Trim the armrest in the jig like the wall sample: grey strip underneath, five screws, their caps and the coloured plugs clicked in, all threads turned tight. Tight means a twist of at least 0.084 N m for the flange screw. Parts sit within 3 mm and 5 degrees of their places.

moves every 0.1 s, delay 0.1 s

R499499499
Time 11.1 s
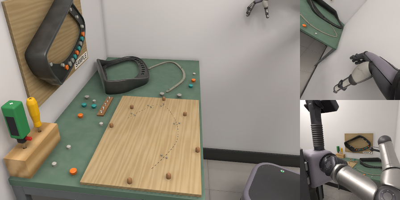C530 R640575605500600500416500554081t513490603i518589604m503590605r489590602e726566595

R499497499
R499490499e500491500
R500480499e500482500
R500472499e500474500
R500470499e500472500
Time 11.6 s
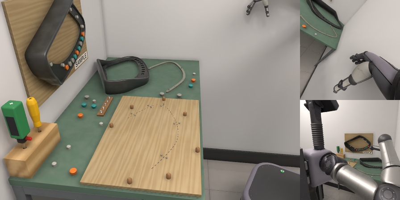C530 R640572605500600500416500554081t513490603i518589604m503590605r489590602e726563595

R499471499e500472500
R499476499e500475499
R499484499e501483499
hold
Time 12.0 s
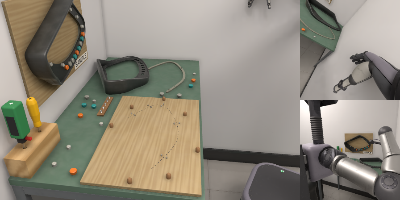C530 R640562605500600500416500554081t513490603i518589604m503590605r489590602e726554595

hold
hold
hold
Rm500497500
Ri498500500m500480498r500487501
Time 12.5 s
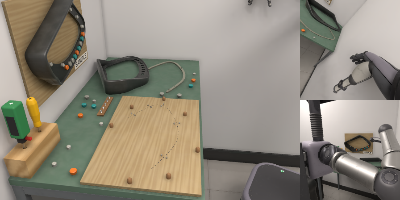C530 R640560605500600500416500554081t513490603i518589604m503590605r489590602e726551595

Ri496500500m501457483r500463494
Ri495500500m502452463r502447471
Rm501468462r502457456
Rm501487475r502480462
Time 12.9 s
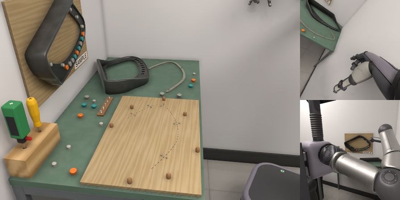C530 R640560605500600500416500554064t513490603i514589604m504543582r490544588e726551595

Rr501495480
Rm500499495
R499500500t500502501i500497501r500500496
R500504502t500508501i500491498m500500497
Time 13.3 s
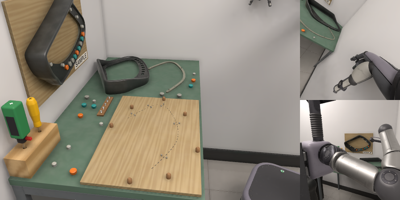C530 R640560605500600500416500554060t513490603i513587604m505537564r492533559e726551595

R501508505t500511497i500488493
R501508504t500512494i500489489r500500499
R501505502i500490488
R500502500i501490492
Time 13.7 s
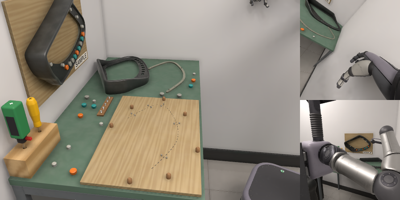C530 R640563607500600500416500554039t514504603i513573597m505537562r491534556e727553594

Ri501490496
Rt498495491i501491499
Rt499499487i501495500
Rt500508490i501495500
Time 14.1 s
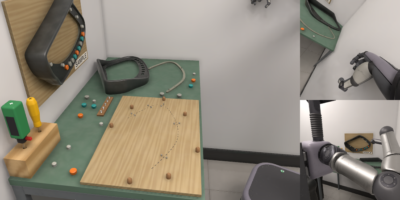C530 R640563607500600500416500554031t513505598i514561592m505537562r491534556e727553594

Rt501511494i501495500
R499498499t501510497i500496500
R498498499t501510499
Rt500502499i500497499
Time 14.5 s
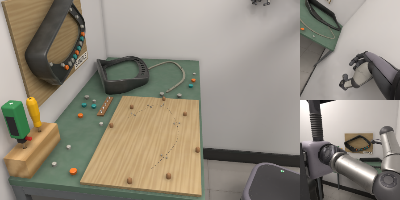C530 R640563607500600500416500554018t514516591i515556592m505537562r491534556e727553594

Rt499497500i500499500
Rt500502500
Ri500501500
hold
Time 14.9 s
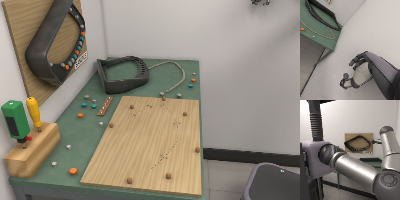C530 R640563607500600500416500554016t514518591i514555592m505537562r491534556e727553594

R499500499t501503500i500499500
R496502499t500506497i501493497m500500499r500500498
R490505499499499500500t500500499i500500501m500500501r501500500
R481511498498497501500t500501500i500502500m500500501r501500500
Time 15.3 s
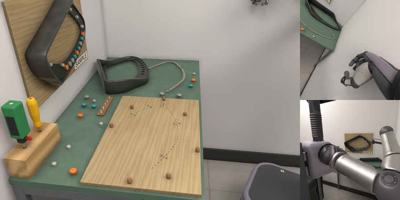C530 R639563607500600500416500554008t514524590i515552590m505537562r491534555e727553594

R473518498496496502500m500500501r500500501
R466526498495496502500
R461534498494496502500
R460543499493497502500
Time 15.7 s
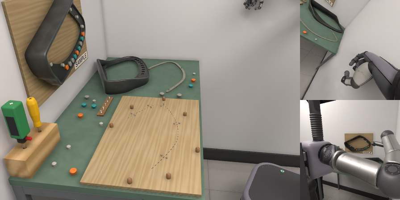C530 R630569606498600495414501550010t514523590i515556591m505536563r492534555e724549596

R462552501493498502500e477474509
R468561503493499502500e473471509
R477566508494500501500e473466507
R489570514496501501500e471466505
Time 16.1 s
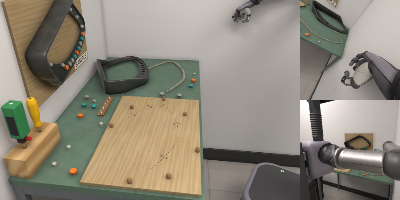C530 R618587606497599487412504548010t514523590i515556591m505536563r492534556e716540599

R502569521498502500500e469466503
R516565529500502500500e467468501
R528557537502502500500e466469499
R501503501500500499500
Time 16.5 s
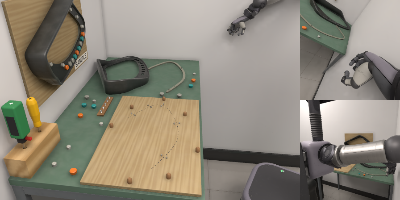C530 R616603610497599484413505549010t514523590i515556591m505536563r492534556e708530601

hold
hold
hold
hold
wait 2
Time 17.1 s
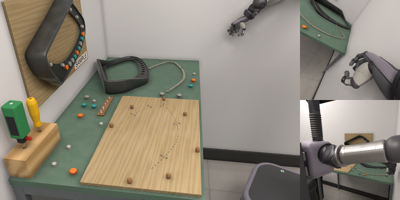C530 R617604610497599484413505549010t514523590i515556591m505536563r492534556e707531601

hold
B501502503
B504509513
B507519528
B511530543
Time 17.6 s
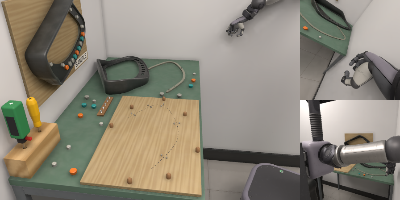C530 R613604608497599484412505546010t514523590i515556591m505536563r492534556e705531600

B514539555
B516545564
B517549570
B517552574
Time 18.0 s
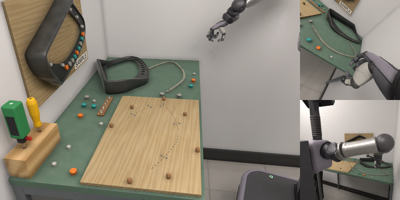C530 R579604582501599484405506531010t514523590i515556591m505536563r492534556e675530592

B517552574
B516549570
B515544563
B513537554
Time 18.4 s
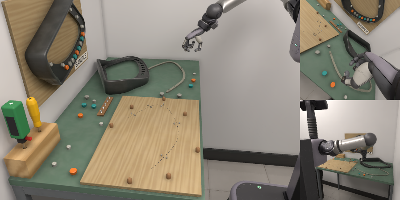C530 R545604543504599485401506510010t514523590i515556591m505536563r492534556e636530574

B510529543
B507519529
B504509513
hold
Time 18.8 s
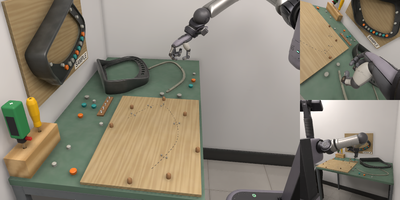C530 R531604520506599485400506499010t514523590i515556591m505536563r492534556e616531558

hold
hold
hold
hold
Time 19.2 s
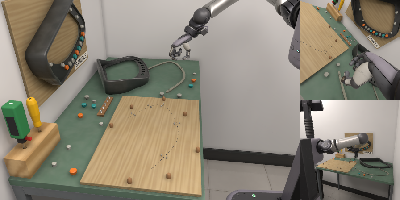C530 R531604521506599485400506499010t514523590i515556591m505536563r492534556e615531558

R502505510501500500500
R505512524502499501500
R508520539503499501500
R510525548503499502500
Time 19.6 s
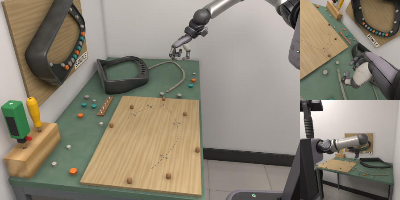C530 R532606526505599486400505498010t514523590i515556591m505536563r492534556e616532559

R512528554504499501500
R512529556504498501500
R512529556504498501500
R512529556504498502500
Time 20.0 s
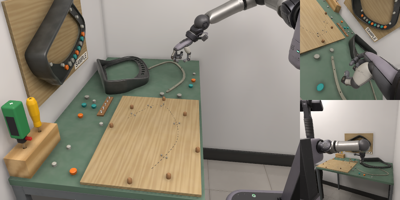C530 R535616544504599490400504497010t514523590i515556591m505536563r492534556e624542561

R512530556504498502500e508514500
R512530556505498502500e495496501
R512529558505499502500
R511528557506499502500
